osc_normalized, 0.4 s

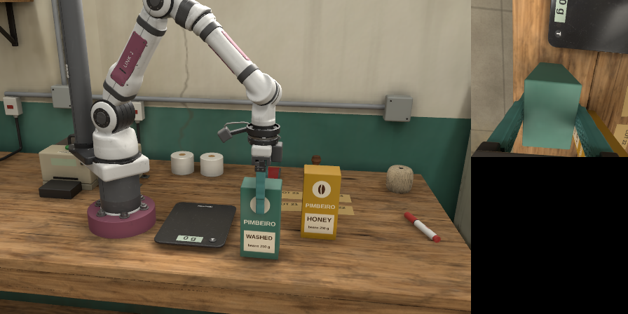R 191 -329 133, 1 0 -100, 71 70 1, 59. Camera -388 -1011 551, 56 76 -33, 80 -60 0

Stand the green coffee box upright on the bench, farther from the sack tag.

[-0.001, 0.001, -0.029, 0.000, 0.000, 0.000, -0.43]
